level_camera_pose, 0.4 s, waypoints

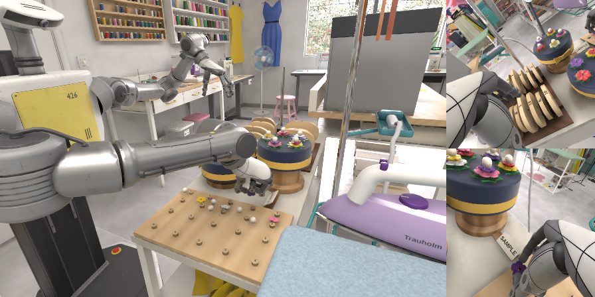R 60 382 586, -12 95 30, 99 11 5, 9, tips 17 33 122, 18 69 124, 7 48 70, -11 45 62. L -40 182 1059, 0 100 0, -93 0 37, 104, tips 9 10 133, 25 -112 135, 6 -113 135, -11 -113 131. Base. Camera 452, -2 38 92, 100 5 0
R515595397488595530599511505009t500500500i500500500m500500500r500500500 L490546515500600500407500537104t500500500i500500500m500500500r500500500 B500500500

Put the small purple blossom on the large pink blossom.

R494579428496599509592507460000t500506499i501495498
